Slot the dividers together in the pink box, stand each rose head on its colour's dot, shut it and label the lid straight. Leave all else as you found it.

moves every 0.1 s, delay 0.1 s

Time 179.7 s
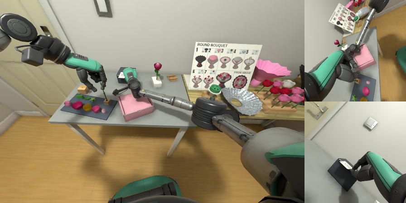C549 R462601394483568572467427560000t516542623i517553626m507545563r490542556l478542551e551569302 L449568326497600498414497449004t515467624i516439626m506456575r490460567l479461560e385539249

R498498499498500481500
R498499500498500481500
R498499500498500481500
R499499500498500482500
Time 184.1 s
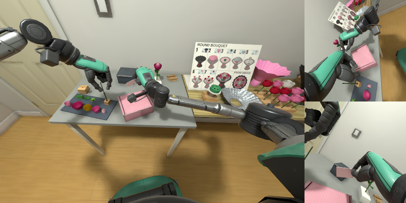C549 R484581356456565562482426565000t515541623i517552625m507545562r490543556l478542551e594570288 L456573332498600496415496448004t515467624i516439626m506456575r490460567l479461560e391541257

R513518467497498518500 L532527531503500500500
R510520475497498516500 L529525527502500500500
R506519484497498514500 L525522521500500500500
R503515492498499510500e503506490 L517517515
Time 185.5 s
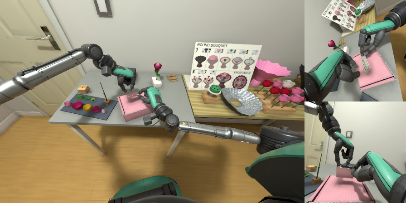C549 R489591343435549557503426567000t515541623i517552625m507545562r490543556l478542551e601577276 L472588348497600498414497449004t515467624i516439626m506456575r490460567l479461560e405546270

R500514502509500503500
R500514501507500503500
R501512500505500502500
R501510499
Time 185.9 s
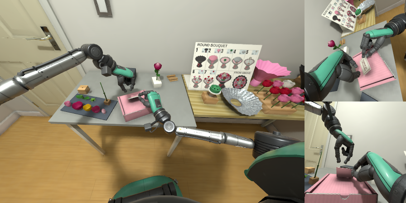C549 R489597344433539563507419558000t515541623i517552625m507545562r490543556l478542551e598582274 L472588348497600498414497449004t515467624i516439626m506456575r490460567l479461560e405546270

R501509498
R501509498
R501507498
R500504499
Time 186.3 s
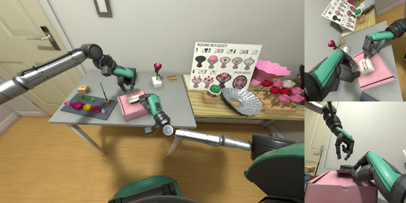C549 R489601344433538563507418557000t515541623i517552625m507545562r490543556l478542551e597583273 L472588348497600498414497449004t515467624i516439626m506456575r490460567l479461560e405546270

R500501499
R500500500
hold
L501500499
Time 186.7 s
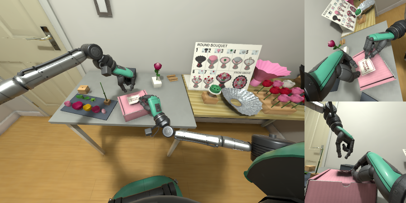C549 R489602343433538563507418557000t515541623i517552625m507545562r490543556l478542551e597583273 L472588348497600498414497449004t515467624i516439626m506456575r490460567l479461560e405546270

R501499498 L504505497
R501499497 L507511495
R502499497 L510515494
R501499497 L511515493
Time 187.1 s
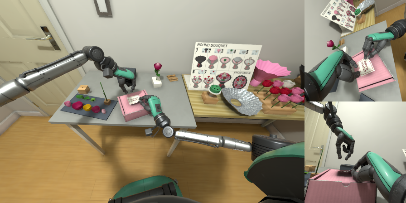C549 R489602343433538563507418557000t515541623i517552625m507545562r490543556l478542551e598583272 L474591347497600498414497449004t515467624i516439626m506456575r490460567l479461560e405548270

Rt503505499 L510513493
L507510495
L503505498
L501502499
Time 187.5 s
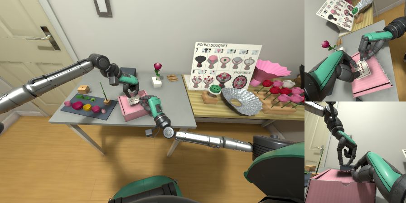C549 R490602342433538563507418557000t515541624i517551625m507545562r490543556l478542551e598583272 L477596345497600498414497449004t515467624i516439626m506456575r490460567l479461560e405550269

hold
hold
L500504499e499499500
L500509499e499501500
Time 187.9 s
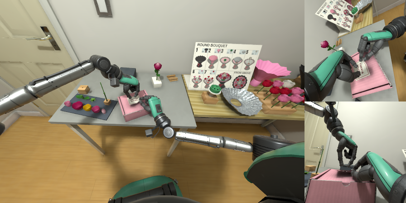C549 R490602342433538563507418557000t515540624i517551625m507545562r490543556l478542551e598583272 L477596344497600498414497449004t515467624i516439626m506456575r490460567l479461560e405550269

L500512499e500503499
L500511500
L500510500
L500511500
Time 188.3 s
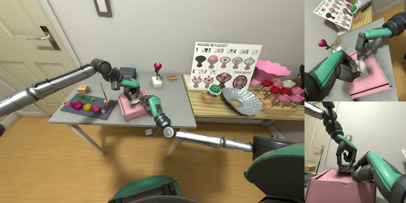C549 R490601342433538563507418557000t515540624i517551625m507545562r490543556l478542551e598583272 L477600344497600498414497449004t515467624i516439626m506456575r490460567l479461560e405551269

L500510500
Rt503508498i501494498 L499511500
hold
Li499496501
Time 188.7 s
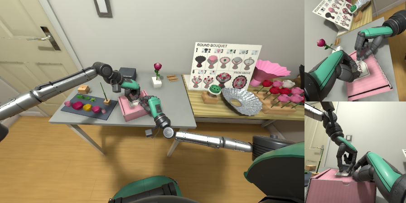C549 R489602342433539563507418557000t515538625i517550625m507545562r490543556l478542551e598583272 L478603345498600499414498449003t515467624i516442625m506456575r490460567l479461560e406552269

hold
Li499495501
Rt503508498i500497499 Li499494501
R501498501t501503499i500499499 Li499494502
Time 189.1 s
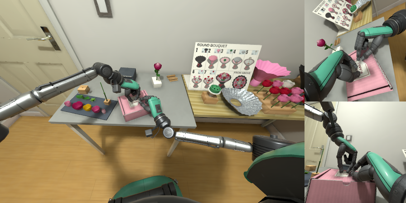C549 R489602342433539563507418557000t515537625i517550625m507545562r490543556l478542551e598583272 L478603345498600499414498449003t515467624i516442625m506456575r490460567l479461560e406552269

R501497501t500499500i500501500 Li499494502
R500496500t500499500 Li499493502
R501497500t500499499i500502500
R504498499t500500499i499503500
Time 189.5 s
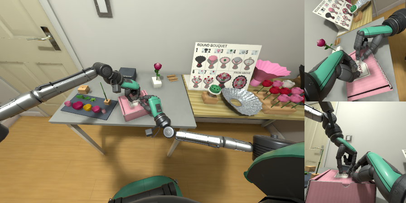C549 R489601342433538563507418557000t515534626i517551625m507545562r490543556l478542551e598583273 L478603345498600499414498449003t515467624i516441625m506456575r490460567l479461560e406552269

R508499498t501498499i499507500m500500502r500499501l500499501 Li498492502
R510499497i499508501m500497504r500497503
R512499496t501503498m500499504r500498506l501498505 Li498491502
R512500496t500505498i499504501m500499507r500499504l501499504
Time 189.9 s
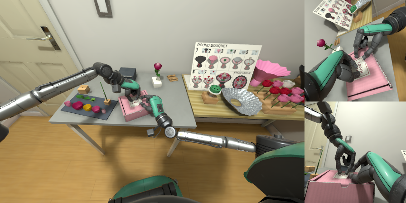C549 R492600342433538563507418557009t515527626i516558625m507544565r490541558l478541552e601581272 L478603345499600499414498449004t515467624i516440625m506456575r490460567l479461560e406553269

R512500496t500507497m500500505r500500503l501499506
R511499497t500508498m500500502r500500502e510491500
R510499497t500509498m500500502r500500502l500499504 L495510501i498496501
R507499498t500509498r500500502l500500502
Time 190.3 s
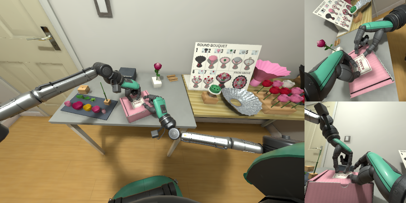C549 R496600341433538563507418557009t515528625i515561626m507544571r490540562l479539558e603579271 L479602345499600499414499449006t515467624i516436626m506456575r490460567l479461560e406552269

Rt500510497m500499503r500500502l500500501 Li498497501
Rt499510497m499500502r500500502 Li498498501
Rm499500502r500500502 Li499499501
Rt500500501
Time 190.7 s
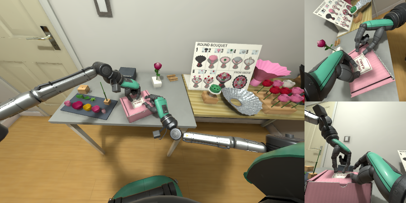C549 R497600340433538564507418556002t515534623i515561626m506543573r490540565l479539560e604578271 L478602345499600499414499449006t515467624i515436626m506456575r490460567l479461560e406552269

Rt500496502 Li499500500
hold
R498502502 Li499500500
hold
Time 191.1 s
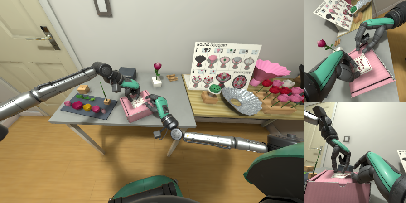C549 R497600340433538563507418557003t515534624i515561626m506543574r490540566l479539560e604577271 L478602345499600499414499449005t515467624i515437626m506456575r490460567l479461560e406552269

R498502502t500498500 Li499501500
Li499501499
hold
R500501502 Li500502499
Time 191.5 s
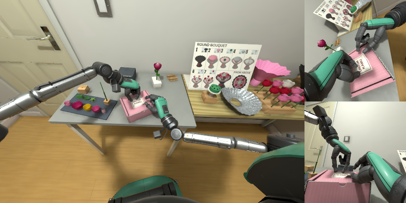C549 R497600340433538563507418557004t515533624i515561626m506543574r490540566l479539560e604578271 L478602345499600499414499449005t515467624i515438626m506456575r490460567l479461560e405552269

R503501501
R505501500t501499501
R506500499t500500501
R506499499t500501500 Li499502500
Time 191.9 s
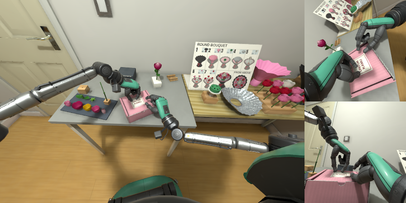C549 R498600340433538563507418557005t515532624i515561626m506543574r490540566l479539560e605577270 L478602345499600499414499449005t515467624i515438625m506456575r490460567l479461560e406552269

hold
hold
L496510499
R500501501 Li500503500
R501499502500501499500 L496509499
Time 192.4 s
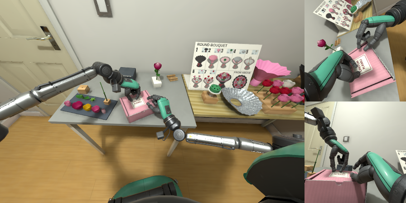C549 R500600339432538563507418557004t515533624i515561626m506543574r490540566l479539560e606576270 L478602345499600499414499449005t515467624i515438626m506456575r490460567l479461560e406552269

R505493505501501496500 L496503499
R510486509502502492500 L495498497499499502500i500503499
R515483513504503488500 L494496487499497502500
R518482514505504485500 L494496479500495501500
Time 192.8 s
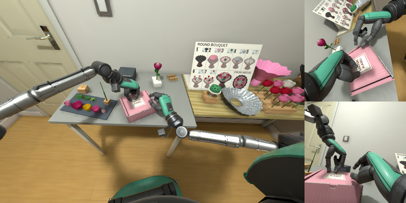C549 R504596342439543566500416554004t515533624i515561626m506543574r490540566l479539560e610571269 L477601342497600498415497447003t515467624i516441625m506456575r490460567l479461560e404552267

R519483513505504483500 L496503482i500498500
R518486513505504482500 L497510491
R516489513505503484500 L499509498
R514492512504503487500 L499506500499500500500
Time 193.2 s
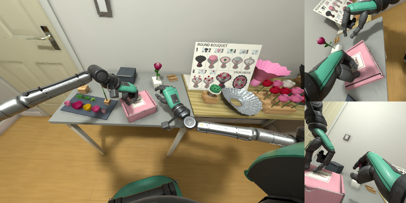C549 R511590348452550572484414549004t515533624i515561626m506543574r490540566l479539560e614565270 L476602338498600499417497445003t515467624i516441625m506456575r490460567l479461560e400552265

R510494508502502491500 Li499497501
R506496505501502494500 L499504499
R502498503501501497500 L501498502i499496502e502495503
R501499501 L504494507i499496502
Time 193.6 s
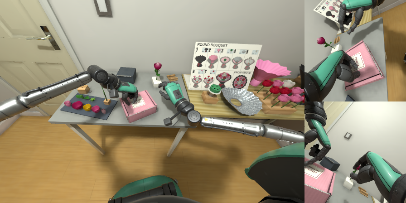C549 R515588351460553575476415547004t515533624i515561626m506543574r490540566l479539560e616561270 L476602338498600498417497445003t515467624i516441625m506456575r490460567l479461560e400552265

L511493519i499496501
L516497526i500500499
R500500500 L513505521i500501499
L506511510
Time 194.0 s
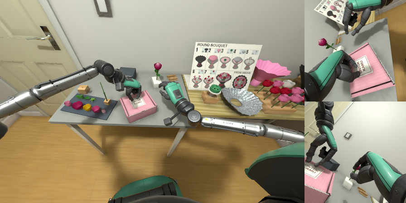C549 R515588351461553575476415547004t515533624i515561626m506543574r490540566l479539560e616561270 L480601346498600498417497445005t515467624i515439626m506456575r490460567l479461560e406551270

L501509503
L499504500
L500499498
L503494496
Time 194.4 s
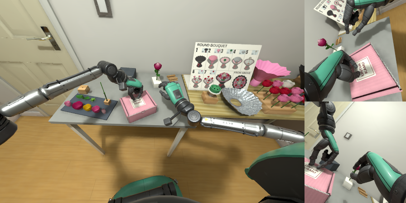C549 R515588351461553575476415547004t515533624i515561626m506543574r490540566l479539560e616561270 L481602347498600498417497445004t515467624i516440625m506456575r490460567l479461560e409552272

L509494491i500497501
L513497488i500499500
L511506490
L506511495
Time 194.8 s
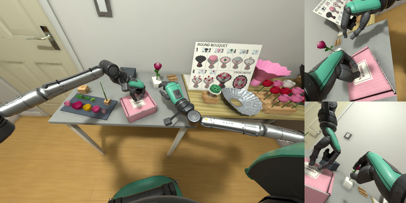C549 R515588351460553575476415547004t515533624i515561626m506543574r490540566l479539560e616561270 L485601344497600498417497445005t515467624i516439625m506456575r490460567l479461560e409551271

L501509499
Li500499501
hold
L499504499
L499499497i499497501
L500494493e495493499
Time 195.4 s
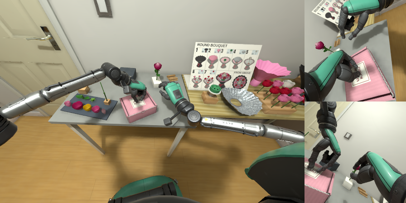C549 R515588351461553575476415547004t515533624i515561626m506543574r490540566l479539560e616561270 L486603344498600499417498445003t515467624i516441625m506456575r490460567l479461560e409553271

L501494487
L501497483
L500507485i500501500
L500511493
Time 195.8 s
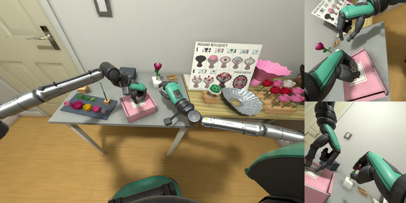C549 R515588351460553575476415547004t515533624i515561626m506543574r490540566l479539560e616561270 L486601338497600498417497445005t515467624i515439626m506456575r490460567l479461560e405551269

L500509498
L499505499
L499497498i500499500
L498487498i500498500
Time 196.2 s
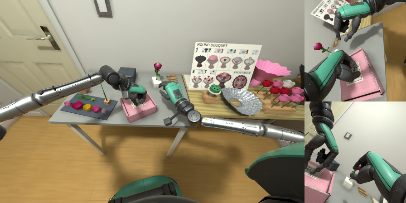C549 R515588351460553575476415547004t515533624i515561626m506543574r490540566l479539560e616561270 L487603337498600499417498445004t515467624i516440626m506456575r490460567l479461560e405552269

L493475496
L486468492i500499500
L477465486
L471465483
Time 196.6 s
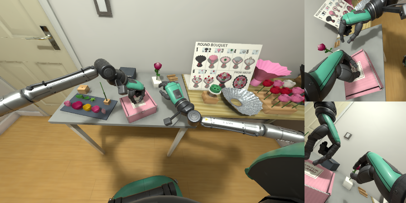C549 R515588351460553575476415547004t515533624i515561626m506543574r490540566l479539560e616561270 L483593335498600498417497445004t515467624i516439625m506456575r490460567l479461560e400547266

L470467484e476484480
L473472486e480485482
L481479489
L488486493
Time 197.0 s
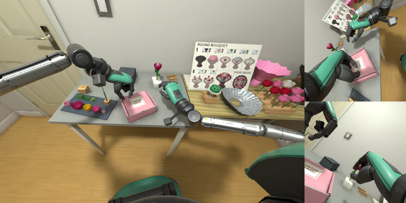C549 R515588351460553575476415547004t515533624i515561626m506543574r490540566l479539560e616561270 L471580328498600499417497445004t515467624i516439625m506456575r490460567l479461560e392542258

L494493497
hold
R500500500
hold
hold
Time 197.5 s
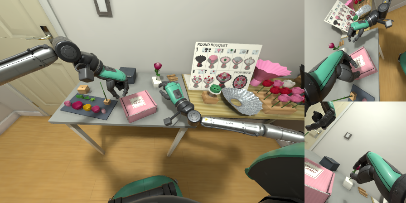C549 R515588351461553575476415547004t515533624i515561626m506543574r490540566l479539560e616561270 L469578327497600498417497445004t515467624i516439625m506456575r490460567l479461560e391541257

hold
R501499499
R501498498
hold
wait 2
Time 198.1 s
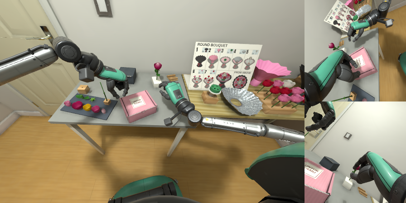C549 R515588350460553575476415547004t515533624i515561626m506543574r490540566l479539560e616560270 L469578327497600498417497445004t515467624i516439625m506456575r490460567l479461560e391541257

hold
hold
hold
hold
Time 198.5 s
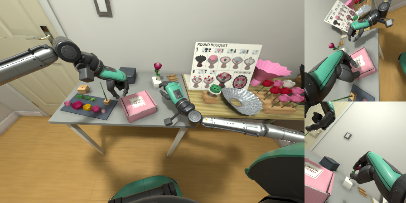C549 R515588350461553575476415547004t515533624i515561626m506543574r490540566l479539560e616560270 L469578327497600498417497445004t515467624i516439625m506456575r490460567l479461560e391541257

hold
hold
hold
hold
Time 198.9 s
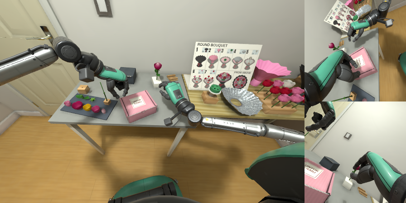C549 R515588350461553575476415547004t515533624i515561626m506543574r490540566l479539560e616560270 L469578327497600498417497445004t515467624i516439625m506456575r490460567l479461560e391541257

done
